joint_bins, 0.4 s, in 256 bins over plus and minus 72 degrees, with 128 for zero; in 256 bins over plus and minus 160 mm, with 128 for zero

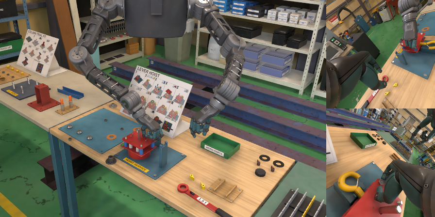R joints 45 28 -78 79 63 -37 -18, 508 -30 84, 0 -1 -100, 44 90 -1, 12, tips 18 28 106, 17 67 108, 7 44 73, -10 40 65. L joints 63 25 -68 48 98 -60 -62, 667 165 215, -1 0 -100, -32 95 1, 17, tips 15 -25 125, 15 -70 125, 6 -43 74, -10 -40 66. Torso joints 604. Base. Camera 1833 -68 947, -88 6 -46, 6 100 2

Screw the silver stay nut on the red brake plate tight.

131 123 129 116 156 117 82 13 128 133 128 129 123 128 128 128 128 128 128 129 128 128 128 128 128 128 128 44 128 128 128 128 128 128 128 128 128 128 128 128 128 128 128 128
